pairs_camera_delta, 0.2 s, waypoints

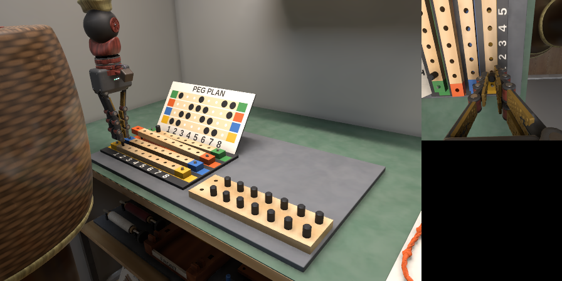R -247 -23 889, 7 92 38, -67 33 -67, 12. Camera 386, -6 -92 -39

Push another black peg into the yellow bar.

position x=+0 y=+4 z=+2 grip=-11
